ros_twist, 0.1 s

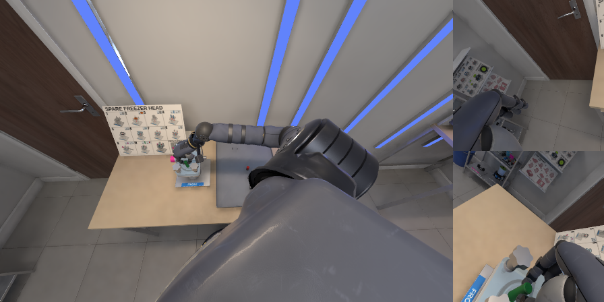R 467 -183 187, 3 3 -100, 71 70 4, 2, tips 14 34 124, 16 57 125, 7 45 63, -10 43 56, -22 42 51. L 412 449 536, 0 0 -100, -100 0 0, 96, tips 15 12 123, 21 -106 124, 4 -106 125, -13 -107 122, -28 -104 102. Base. Head -48 56. Camera 94 -52 800, 37 -41 -83, -74 -67 0

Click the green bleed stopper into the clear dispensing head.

right_twist: {linear: {x: 0.004, y: 0.000, z: -0.018}, angular: {x: 0.00, y: 0.00, z: 0.00}}
right_gripper: {position: 0.000}
right_thumb: {thumb_x: 0.000, thumb_y: 0.000, thumb_z: 0.000}
right_index: {index_x: 0.000, index_y: 0.000, index_z: 0.000}
right_middle: {middle_x: 0.000, middle_y: 0.000, middle_z: 0.000}
right_ring: {ring_x: 0.000, ring_y: 0.000, ring_z: 0.000}
right_little: {little_x: 0.000, little_y: 0.000, little_z: 0.000}
left_twist: {linear: {x: 0.000, y: 0.000, z: 0.000}, angular: {x: 0.00, y: 0.00, z: 0.00}}
left_gripper: {position: 0.096}
left_thumb: {thumb_x: 0.000, thumb_y: 0.000, thumb_z: 0.000}
left_index: {index_x: 0.000, index_y: 0.000, index_z: 0.000}
left_middle: {middle_x: 0.000, middle_y: 0.000, middle_z: 0.000}
left_ring: {ring_x: 0.000, ring_y: 0.000, ring_z: 0.000}
left_little: {little_x: 0.000, little_y: 0.000, little_z: 0.000}
cmd_vel: {linear: {x: 0.000, y: 0.000}, angular: {z: 0.00}}
head: {pan: 0.00, tilt: 0.00}
